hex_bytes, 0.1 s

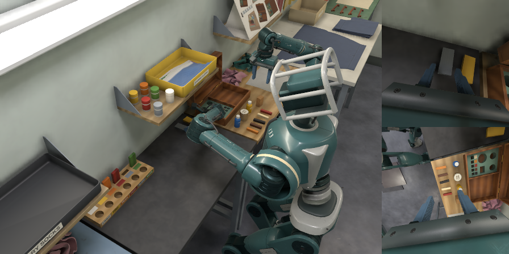R 325 876 1383, 0 100 1, -85 0 53, 58. L -3 1122 1332, -60 71 36, 51 0 86, 47. Base. Camera 1958, 0 65 76, 100 0 0

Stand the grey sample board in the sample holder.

8008008008008008007898057FD851800800800931800800800
